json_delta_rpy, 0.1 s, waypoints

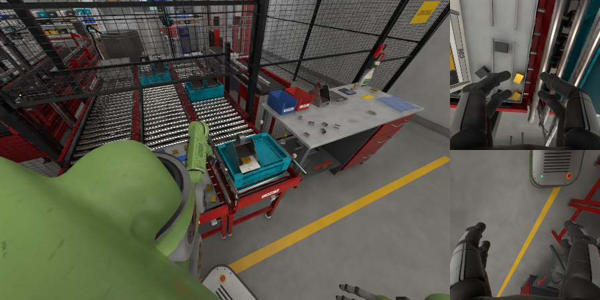R 354 -292 171, 0 0 -100, 0 100 0, 126, tips 18 -74 147, 18 74 147, -18 74 147, -18 -74 147. L 410 503 169, 3 -3 -100, 95 -32 4, 48, tips 18 32 147, 18 -32 147, -18 -32 146, -18 32 146. Base. Head 43 46. Camera 91 56 844, 51 48 -72, 68 -73 0

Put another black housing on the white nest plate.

{"right": {"position": {"x": 0.1, "y": 0.7, "z": 0.2}}, "left": {"position": {"x": -57.0, "y": 54.2, "z": -90.0}, "rotation": {"roll": 1.5, "pitch": 1.6, "yaw": -7.8}, "grip": 0.39, "thumb": {"thumb_x": 0.0, "thumb_y": -0.1, "thumb_z": 0.0}, "index": {"index_x": 0.0, "index_y": -0.2, "index_z": 0.0}, "middle": {"middle_x": 0.0, "middle_y": -0.2, "middle_z": 0.0}, "ring": {"ring_x": 0.0, "ring_y": -1.0, "ring_z": -0.1}}, "base": {"forward": -0.7, "left": 0.1, "turn_left": 0.0}, "head": {"pan": -0.2, "tilt": 0.0}}
